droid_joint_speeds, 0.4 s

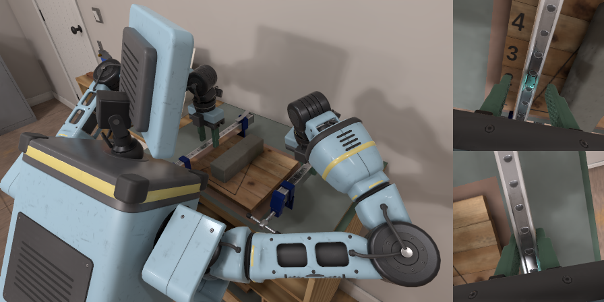R joints 150 72 -82 123 99 -105 63, 445 -355 108, 26 -6 -97, -21 -98 0, 23. L joints 155 10 -92 93 -62 92 73, 446 -23 99, -1 0 -100, -19 -98 0, 50. Torso joints 244. Base. Camera -133 -464 612, 66 43 -61, 50 -86 -6

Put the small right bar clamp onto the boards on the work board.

[0.12, -0.58, -0.04, 0.30, 0.23, 0.13, 0.89, 1.00, 0.13, 0.19, 0.05, -0.03, 0.12, 0.16, 0.81, 0.55, 0.002, 0.000, 0.000, 0.000]
